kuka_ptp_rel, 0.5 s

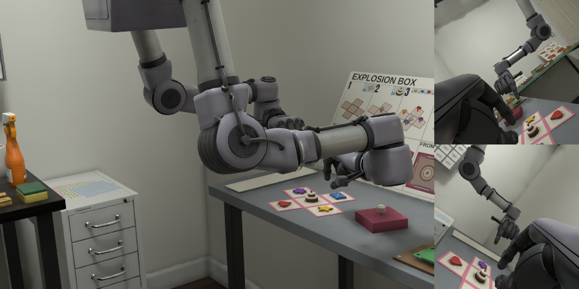R joints -5 17 96 94 -81 -87, 367 -134 88, 8 64 -77, 10 76 64, 0, tips 15 36 124, 21 58 125, 5 43 74, -11 40 66, -27 38 60. L joints 10 9 81 86 -99 -91, 399 102 88, -8 -64 -77, 10 76 -64, 0, tips 15 -35 124, 21 -58 126, 5 -43 75, -11 -40 66, -27 -38 60. Torso joints 622. Base. Camera -334 -1165 478, 38 90 -24, 92 -40 -5

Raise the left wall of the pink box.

R: PTP_REL {A1 1.79, A2 -2.34, A3 -6.70, A4 -1.60, A5 -0.88, A6 -4.99}
L: PTP_REL {A1 -10.86, A2 -10.25, A3 10.60, A4 -10.25, A5 11.22, A6 2.25}
L: GRIP(0.3)
SET_base({forward 0.0, left -0.3, turn_left -0.02})
